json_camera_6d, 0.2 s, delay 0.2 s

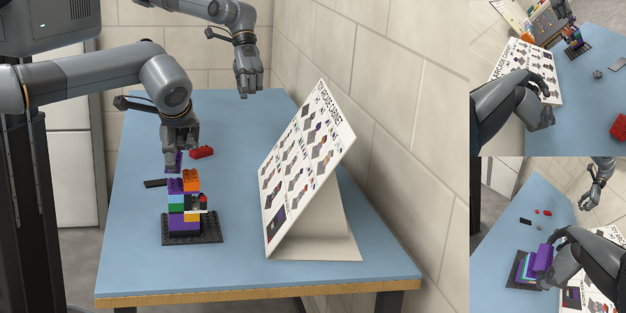R -117 11 1119, -1 92 40, 16 -39 91, 35, tips 18 14 117, 27 86 119, 6 45 64, -14 43 56. L 25 -158 1467, -1 92 40, -27 -38 88, 7, tips 17 -30 107, 25 -63 108, 6 -44 75, -13 -40 67. Base. Camera 617, 2 -92 -39
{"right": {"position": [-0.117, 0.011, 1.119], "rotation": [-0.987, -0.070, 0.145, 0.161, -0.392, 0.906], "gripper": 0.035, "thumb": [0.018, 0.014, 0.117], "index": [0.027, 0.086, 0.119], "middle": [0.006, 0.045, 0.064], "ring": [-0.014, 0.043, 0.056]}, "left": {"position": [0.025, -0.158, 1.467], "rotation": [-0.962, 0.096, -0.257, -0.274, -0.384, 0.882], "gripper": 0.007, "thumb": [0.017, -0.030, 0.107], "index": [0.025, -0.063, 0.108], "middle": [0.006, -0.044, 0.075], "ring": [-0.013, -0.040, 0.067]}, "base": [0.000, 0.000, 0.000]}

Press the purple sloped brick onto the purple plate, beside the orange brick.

{"right": {"position": [-0.116, 0.017, 1.121], "rotation": [-0.996, -0.042, 0.077, 0.087, -0.397, 0.913], "gripper": 0.020, "thumb": [0.023, 0.043, 0.107], "index": [0.024, 0.050, 0.108], "middle": [0.006, 0.045, 0.064], "ring": [-0.013, 0.043, 0.056]}, "left": {"position": [0.025, -0.158, 1.467], "rotation": [-0.962, 0.096, -0.257, -0.274, -0.383, 0.882], "gripper": 0.007, "thumb": [0.017, -0.030, 0.107], "index": [0.025, -0.062, 0.109], "middle": [0.006, -0.044, 0.075], "ring": [-0.013, -0.040, 0.067]}, "base": [0.000, 0.000, 0.000]}
